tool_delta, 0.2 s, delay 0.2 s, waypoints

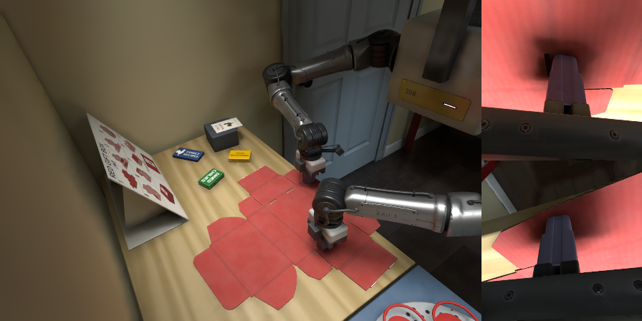R 164 679 733, -1 100 0, 40 0 -92, 0. L 158 679 473, -1 100 0, 40 0 -92, 0. Base. Camera 694, -6 62 78, 99 10 0

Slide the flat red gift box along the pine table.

R462497478500501502501 L480513476500500502501 B500500500
